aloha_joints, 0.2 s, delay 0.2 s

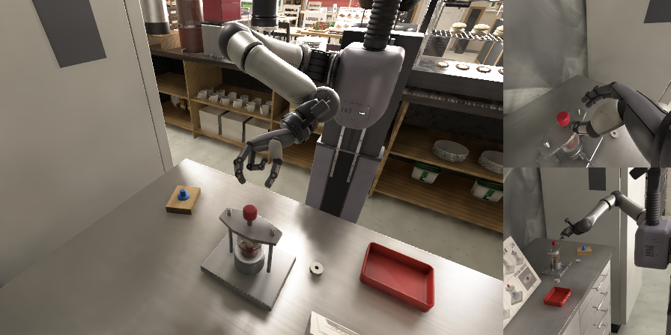R joints 115 36 67 116 48 94 -6, 562 -99 212, 75 18 -64, 24 -97 0, 37, tips 12 15 104, 20 64 105, 5 65 105, -8 34 55. Torso joints 784. Base. Camera 888 68 510, -71 -38 -59, -48 87 2
[2.001, 0.630, 1.165, 2.027, 0.843, 1.644, -0.099, 0.46, 0.012, 0.015, 0.104, 0.020, 0.064, 0.105, 0.005, 0.065, 0.105, -0.008, 0.034, 0.055, 0.784, 0.000, 0.000, 0.000]

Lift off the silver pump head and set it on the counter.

[1.942, 0.564, 1.139, 1.908, 0.804, 1.583, -0.095, 0.47, 0.012, 0.014, 0.104, 0.020, 0.065, 0.105, 0.005, 0.065, 0.105, -0.008, 0.034, 0.055, 0.784, 0.000, 0.000, 0.000]
